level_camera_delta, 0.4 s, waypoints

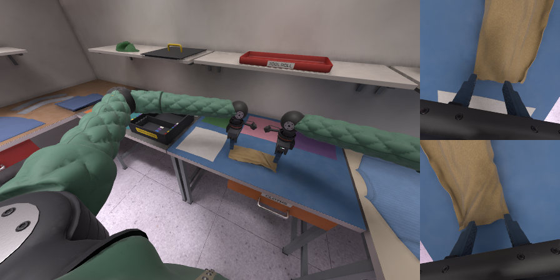R 333 526 478, -1 100 0, 44 1 90, 51. L 128 526 572, 0 100 0, -44 0 -90, 48. Base. Camera 1330, 0 66 76, 100 0 0

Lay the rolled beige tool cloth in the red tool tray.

R502522512493500503504 L508522506493500504504 B500500500
